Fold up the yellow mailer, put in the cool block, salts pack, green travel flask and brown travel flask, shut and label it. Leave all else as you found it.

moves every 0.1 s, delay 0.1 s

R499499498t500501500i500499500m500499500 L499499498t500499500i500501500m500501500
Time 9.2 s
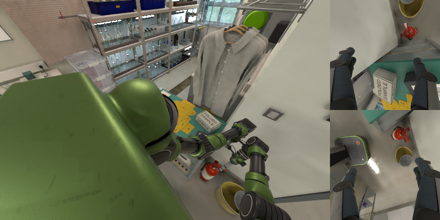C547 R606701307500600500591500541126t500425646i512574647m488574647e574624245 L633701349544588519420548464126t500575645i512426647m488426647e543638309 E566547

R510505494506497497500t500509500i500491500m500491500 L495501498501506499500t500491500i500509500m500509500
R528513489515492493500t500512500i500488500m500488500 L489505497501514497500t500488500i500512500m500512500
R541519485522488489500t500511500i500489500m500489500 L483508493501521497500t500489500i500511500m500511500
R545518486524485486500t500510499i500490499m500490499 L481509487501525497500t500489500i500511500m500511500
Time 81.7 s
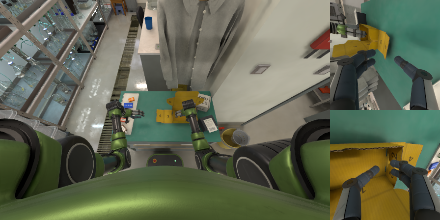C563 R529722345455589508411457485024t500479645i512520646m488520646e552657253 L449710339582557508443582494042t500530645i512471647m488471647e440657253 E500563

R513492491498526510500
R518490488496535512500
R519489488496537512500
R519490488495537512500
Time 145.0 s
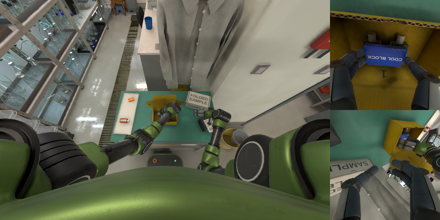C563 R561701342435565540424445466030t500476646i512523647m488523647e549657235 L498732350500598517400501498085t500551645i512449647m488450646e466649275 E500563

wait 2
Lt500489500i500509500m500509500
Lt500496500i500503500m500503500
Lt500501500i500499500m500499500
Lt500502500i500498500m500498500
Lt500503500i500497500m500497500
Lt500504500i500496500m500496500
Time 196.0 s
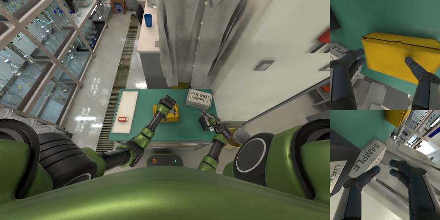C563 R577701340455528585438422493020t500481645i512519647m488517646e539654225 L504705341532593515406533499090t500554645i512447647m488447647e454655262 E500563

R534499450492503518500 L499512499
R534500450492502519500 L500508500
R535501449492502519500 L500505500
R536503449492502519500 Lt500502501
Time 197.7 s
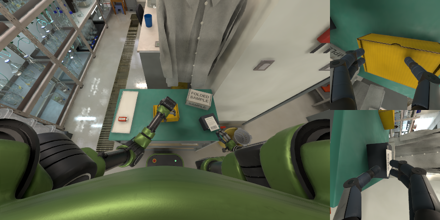C563 R603716304448521583489402518020t500481645i512519647m488517646e551657243 L504709341531594515405532499090t500554645i512447647m488447647e455655262 E500563

R491499514 L484482516495500495500t500499500
R492499513 L468487526491500493500
R493499511 L460492531489500492500
R494499509 L458493533488500491500t500499500
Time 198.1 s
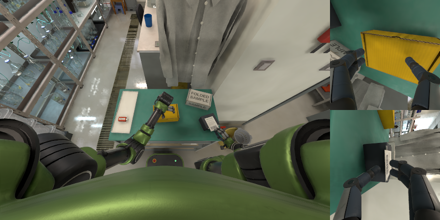C563 R600716309448521583489402518020t500481645i512519647m488517646e549657243 L501703346536593510407537497091t500555645i512447647m488447647e454654266 E500563

R496499506 L458493533488500492500
R498500503 L458493533488500492500
L458493532488500493500
L464494527490499494500
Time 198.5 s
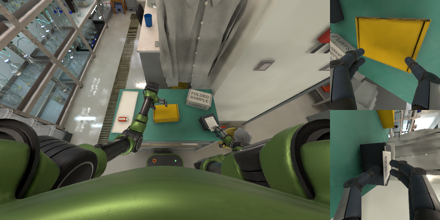C563 R599716312448521583489402518020t500481645i512519647m488517646e550657242 L486701357546589496411545490091t500555645i512447647m488447647e453650279 E500563

R499499499 L478496516
hold
L498499499500500500500
hold
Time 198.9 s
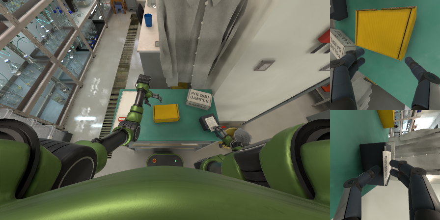C563 R599716312448521583489402518020t500481645i512519647m488517646e550657242 L478700364551585488414549485091t500555645i512447647m488447647e450646288 E500563

hold
Rt500511500i500488499m500489499
L499500500
hold
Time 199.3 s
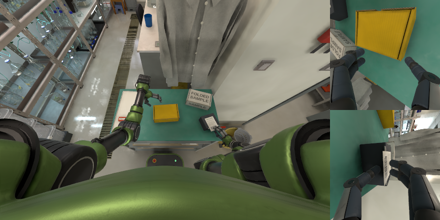C563 R599716312448521583489402518016t500483645i512516647m488516646e549657242 L477700364551585488414549486091t500555645i512447647m488447647e450646288 E500563

Ri500495499
Rm500498500
Rt500503499i500497499m500497500
Rt500504499i500496499m500496500
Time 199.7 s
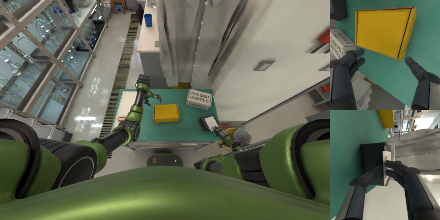C563 R599716312448521583489402518000t500491645i512508646m488508646e549657242 L477700364551585488414549486091t500555645i512447647m488447647e450646288 E500563

Rt500506498i500495498m500495499
Rt500507497i500494498m500494498
Rt500508496i500494497m500494497
Ri500493497m500493496
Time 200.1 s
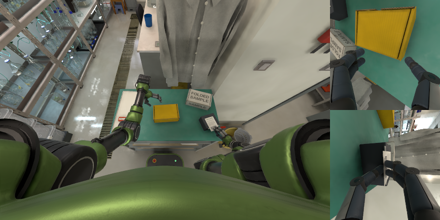C563 R599716312448521583489402518000t500492645i512507646m488507646e549657242 L477700364551585488414549486091t500555645i512447647m488447647e450646288 E500563

hold
hold
R500495499t500501500i500499500m500499500 Lt500492500i500508500m500508500
R500489499i500499499 Lt500488500i500512500m500512500
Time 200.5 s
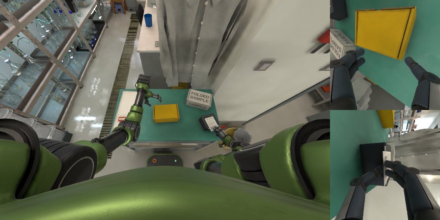C563 R599716312448521583489402518000t500492645i512506646m488506646e549657242 L477700364551585488414549486091t500555645i512447647m488447647e450646288 E500563

R500478499m500499499 Lt500488500i500512500m500512500
R500469499 Lt500488500i500512500m500512500
R499461498t500503498i500498498 Lt500488500i500512500m500512500
R496459500i500497499 Lt500488500i500512500m500512500
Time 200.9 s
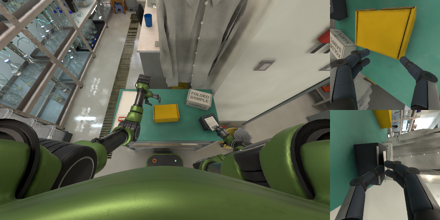C563 R599710312448521583489402518000t500492645i512507645m488506645e548657241 L477700364551585488414549486064t500541646i512460647m488460647e450646288 E500563

R485470513500501499500 Lt500488500i500512500m500512500
R472485527499502499500 Lt500489500i500512500m500512500
R461496537499503500500 Lt500493498i500506499m500506499
R458499540499503500500 Lt500497500i500503500m500503500
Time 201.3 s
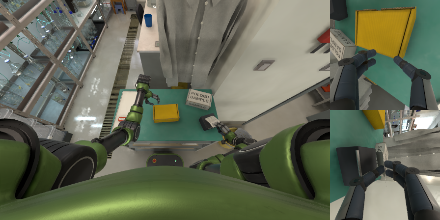C563 R594699316449523583488403519000t500492645i512506645m488507645e543657239 L477700365551585488414549486035t500527646i512474647m488474647e450646288 E500563

R457500540499504499500 Lt500494499i500505499m500505499
R457501540499504499500 Lt500486496i500511497m500511497
R456501538499504499500 Lt500498500i500502500m500502500
R454501535499504499500 Lt500504502i500498501m500498501
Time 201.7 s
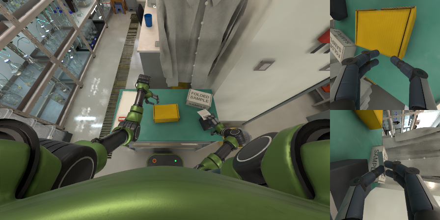C563 R580699331453525585488403522000t500492645i512506645m488507645e540656231 L477700364551585488414549486020t500518644i512481646m488481646e450646288 E500563

R450502528498504499500 L500499499
R446503521498504499500 Lt500504501
R443503513498503499500
R442503506499503499500
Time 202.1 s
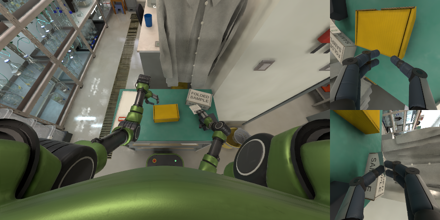C563 R562700342457528586488404525000t500492645i512506645m488507645e542655224 L477700364551585488414549485025t500522646i512480646m488480646e450646288 E500563

R441503499499503499500
R441503495499504500500
R441504493498503500500
R441504494498503500500
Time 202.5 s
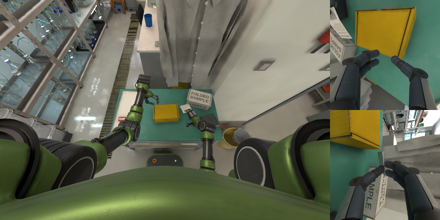C563 R542701344462530587488405527000t500492645i512506645m488507645e549653215 L478700364551585488414549486026t500522645i512480646m488479646e450646288 E500563

R441505494498503499500
R441506495499503499500
R442508495499503499500
R445510495498503500500
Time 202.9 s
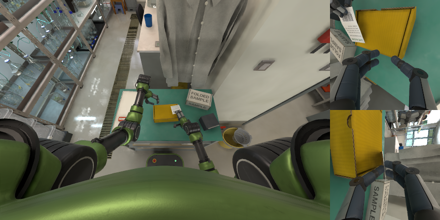C563 R521703342466532588488405530000t500492645i512506645m488507645e561653216 L477700365551585488414549486026t500522645i512480646m488479646e450646288 E500563

R453510496498503500500
R463509496
R478505497
R490502498
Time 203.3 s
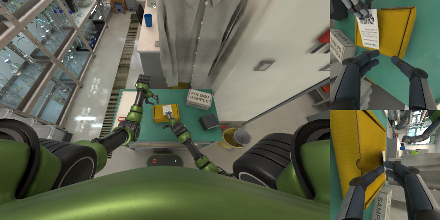C563 R503707341469534589488406532000t500492645i512506645m488507645e565655226 L478700364551585488414549486026t500522645i512480646m488479646e450646288 E500563

hold
R500500499500500500500
hold
hold
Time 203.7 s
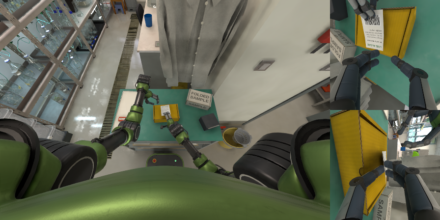C563 R501708341469534589489406532000t500492645i512506645m488507645e564655227 L477700364551585488414549486026t500522645i512480646m488479646e450646288 E500563

R500500497500503500500 L517502496503500500500
R500502495500505500500 L534505493507500500500
R500503495 L546507491509500501500
R501504497 L549506490510500501500
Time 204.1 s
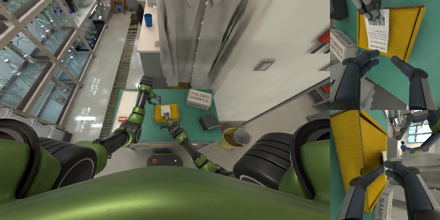C563 R501708340473534590490406533000t500492645i512506645m488507645e565655227 L485701363551586492414550488026t500522645i512480646m488479646e452647286 E500563

L549506490509500500500
R500501499 L546508491509500500500
L531514493
L515520496
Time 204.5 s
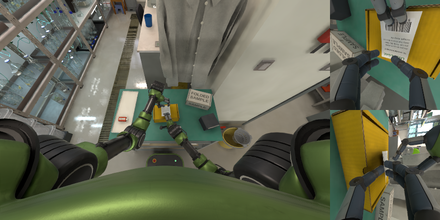C563 R501709340473534590490406533000t500492645i512506645m488507645e564655228 L501704361550587502413550493026t500522645i512480646m488479646e457649281 E500563

L503521499
L500518499
L499510499
Rt500501500i500499500 L500506498
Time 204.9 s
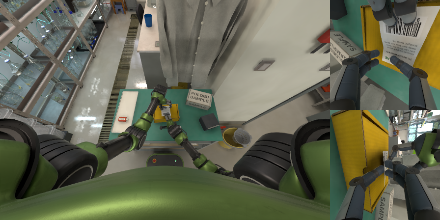C563 R501709340473534590490406533000t500491645i512507645m488506645e565655228 L504710361550587503413550494023t500519644i512480646m488479646e458649280 E500563

Rt500502500m500500501
Rt500503500 Lt500506502
Rt500504499i500498499 Lt500507503
Rt500505499i500497499 Lt500508503
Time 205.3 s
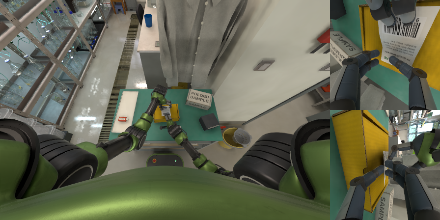C563 R501709340473534590490406533000t500492646i512507646m488506646e565655228 L504711361549587503413550494021t500518644i512480646m488479646e458649281 E500563

Rt500505498i500495498 Lt500509503
R500500500 Lt500510503
Lt500511504
Lt500511504
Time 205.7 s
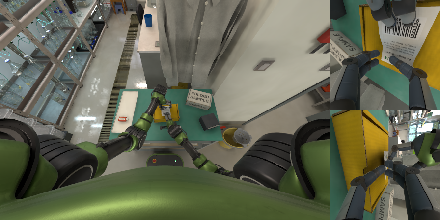C563 R501709340473534590490406533000t500493645i512508646m488507646e565655228 L504711361549587503413550494022t500518644i512480646m488479646e458649281 E500563

Lt500512504
Lt500512504
Lt500513503
Lt500513503
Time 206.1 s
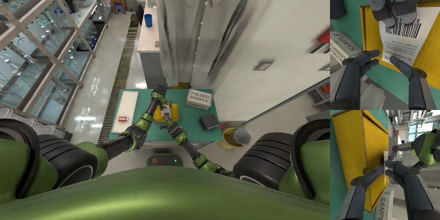C563 R501709340473534590490406533000t500493645i512508646m488507646e565655229 L504710361549587504413550494023t500519645i512480646m488479646e458649281 E500563

Rt500500499i500499500 L500506499t500514503
Rt500499500i500499500 L500507499
R500500499t500499500i500502500m500502500 L500508499t500515503
Rt500498500i500503500m500504500 Lt500516504
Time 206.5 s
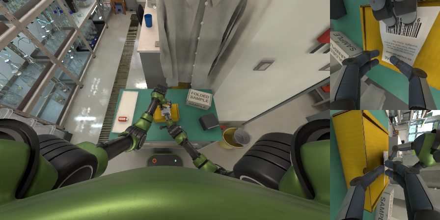C563 R501709341473534590490406533000t500491645i512508646m488507646e565655229 L504710361549587504413550494023t500519645i512480646m488479646e458649281 E500563

R501500498t500496500i500505500m500505500
R501500498t500492500i500508500m500508500 Lt500517504
R501500497t500492499i500505500 Lt500518504
R501500496t500493499
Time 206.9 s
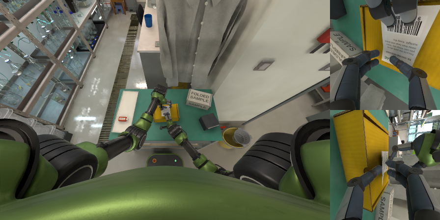C563 R501709340473534590490406533012t500485646i512514646m488513646e565655229 L504710361549587504413550494022t500519645i512480646m488479646e458649281 E500563

R501500495i500501500 Lt500519504
R502501494 Lt500520504
R502501494t500500499
Rt500501499 Lt500521504
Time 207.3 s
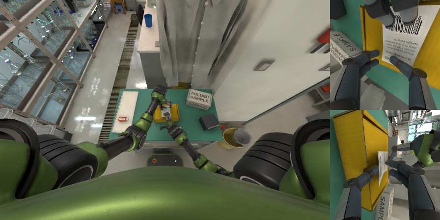C563 R501709340473534590490406532019t500479646i512515646m488516646e565655228 L504710361549587503413550494023t500519645i512480646m488479646e458649281 E500563

R502501495t500502499 Lt500522504
Rt500503499
Rt500504499 Lt500523504
Rt500504499
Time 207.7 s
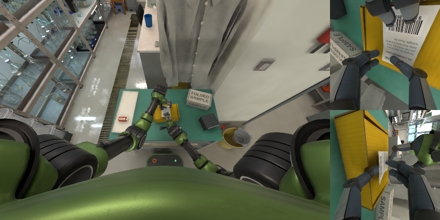C563 R501709339473534590490406532019t500480646i512515646m488516646e566655228 L504710361549587503413550494023t500520645i512480646m488479646e458649281 E500563

Rt500504499 Lt500524504
R501500496
Rt500503499
R501500496t500503499 Lt500524504
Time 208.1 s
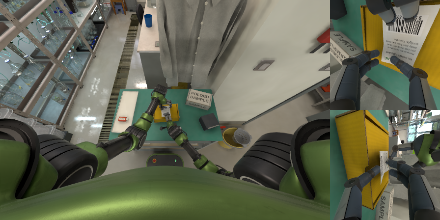C563 R501709339473534590490406532017t500482646i512515646m488516646e566655228 L504710361549587503413550494024t500520645i512480646m488479646e458649281 E500563

R501500496m500500501
Rt500503499 Lt500525504
hold
Rt500503499
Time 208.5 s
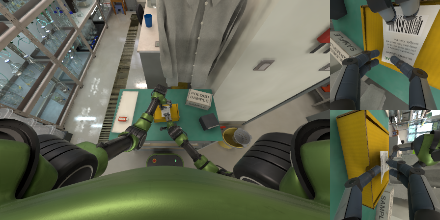C563 R501709338473534590490406532016t500483646i512515646m488516647e566655227 L504710361549587503413550494024t500521645i512480646m488479646e458649281 E500563

Rt500503499 Lt500525504
hold
R500500498 Lt500525504
R500500497
R501500495 Lt500525504
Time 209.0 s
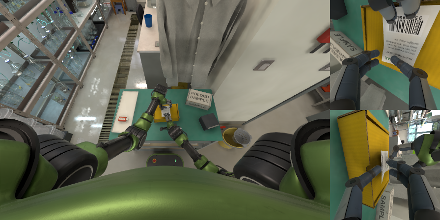C563 R501709338473534590490406532015t500484646i512515646m488516647e566655227 L504710362550587504413550494025t500521645i512480646m488479646e458648282 E500563

R501500494t500501499
R501500495t500499500
Lt500525503
Rt500498501
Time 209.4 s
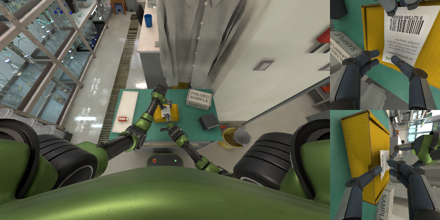C563 R502709337473534590490406533015t500484645i512515646m488516647e567655227 L504710362550587504413550494026t500522646i512480646m488479646e458648282 E500563

R499500501
hold
hold
hold
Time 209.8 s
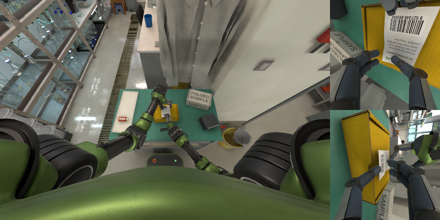C563 R502709336473534590490406533016t500483646i512515646m488516647e567655227 L504710362550587504413550494026t500522646i512480646m488479646e458648282 E500563

hold
R499501502
hold
R498501502
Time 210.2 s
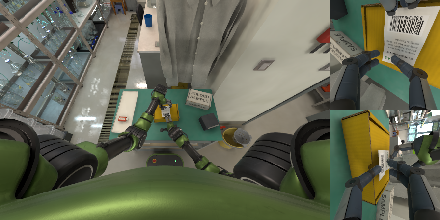C563 R502709336473534590490406533016t500483646i512515646m488516647e567655227 L504710362550587504413550494026t500522646i512480646m488479646e458648282 E500563

hold
hold
hold
R500501498
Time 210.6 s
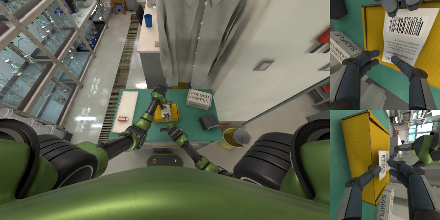C563 R501709337473534590490406533016t500483646i512515646m488516647e567655227 L504710362550587504413550494026t500522646i512480646m488479646e458648282 E500563

R501500494
R502500489
R502500486
R503501483
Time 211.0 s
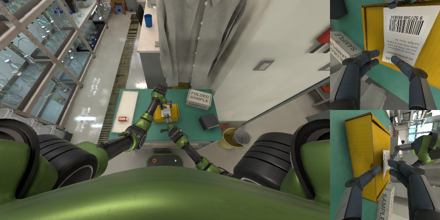C563 R502709334473534590490406533016t500483646i512515646m488516647e568654226 L504710362550587504413550494026t500522646i512480646m488479646e458648282 E500563

R506500482 L499509498
R520494487497500499500 L504505499
R536488495495501499500 L510498499t500524502
R547483501494501498500 L510489499
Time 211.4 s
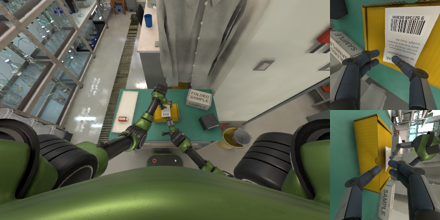C563 R507708328473536589489407534016t500483646i512515646m488516647e573652221 L505709362549587504413550494029t500526646i512480646m488479646e458648282 E500563

R551483502494501498500 L506483499501500500500t500517501
R551482501494501498500 L499485498507496504500t500509501
R550481500494501498500 L494491497514491509500t500491499
R550481500494501498500 L492497496519487513500t500481498
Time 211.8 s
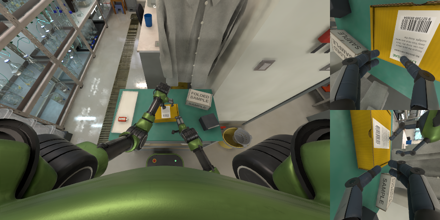C563 R525702328475544586488410542016t500483646i512515646m488516647e568649208 L507704361546588509412547494047t500544648i512480646m488479646e459648280 E500563

R551482500493501498500 L491500497521486515500t500481498
R551482501493501498500 L492501498522486515500t500488498
R551482502493501498500 L492502499522486515500
R552483503494501497500 L493502499521486514500
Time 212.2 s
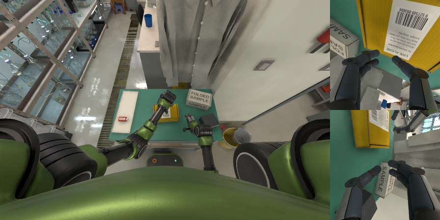C563 R543696329477551582486414550016t500483646i512515646m488516647e554649205 L504705361526589538406533489027t500524646i512480646m488479646e459652271 E500563

R549483502494501497500 L492503499521486515500t500499500
R533489501 L492503498521486515500
R516494500 L493503498520487514500
L495507498514491509500
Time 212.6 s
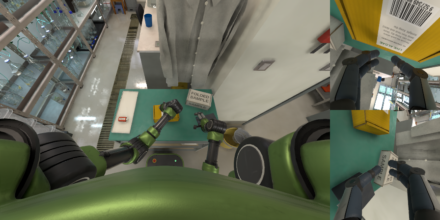C563 R559691329478557579485418555016t500483646i512515646m488516647e544651211 L500705362502578563404519479026t500522646i512480646m488479646e460653265 E500563

L497513498
L498519499
L499521499
L500516499500500500500
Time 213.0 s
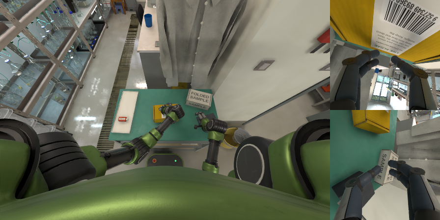C563 R559691329479557579485418555016t500483646i512515646m488516647e543652212 L499710362494572569405516475026t500522646i512480646m488479646e462653265 E500563

L500510499
Li500499501
hold
hold
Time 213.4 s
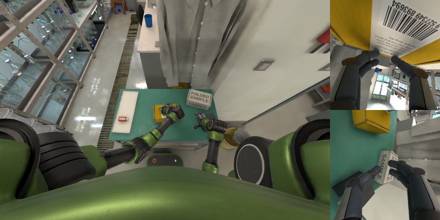C563 R559691330479557579485418555016t500483646i512515646m488516647e544652213 L499712363493571571405516475026t500522645i512480646m488479646e463653266 E500563

Li500498501
hold
hold
R501499500 Li500498502
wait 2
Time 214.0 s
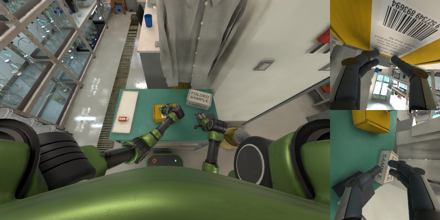C563 R559691330479557579485418555016t500483646i512515646m488516647e544652213 L499712363493571571405516475026t500522645i512480646m488479646e463653266 E500563

R500500501 Li500497502
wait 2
L499496499
L499485496i500496502
L501483486
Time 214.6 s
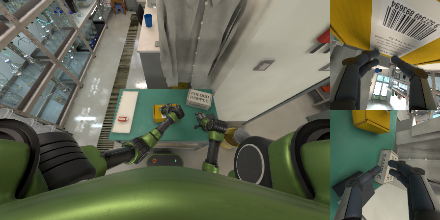C563 R559691329479557579485418555016t500483646i512515646m488516647e544652213 L499711362493571570405516475026t500522646i512478647m488479646e462653266 E500563

L502490475i500501500
L501508476i500502499
L500520486
L499520495
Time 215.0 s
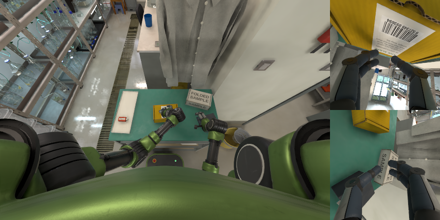C563 R559690329479557579485418555016t500483646i512515646m488516647e543652212 L500709355493572569405516475027t500522646i512478647m488479646e459654261 E500563

L499513499
hold
L499507500
L499496500
L499485497
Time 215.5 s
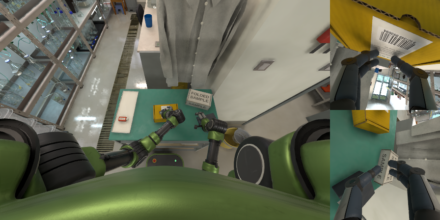C563 R559691330479557579485418555016t500483646i512515646m488516647e544652213 L500712355494571570405516475026t500522645i512479646m488479646e460654262 E500563

L500483486
L501490475
L501508476
L500520486
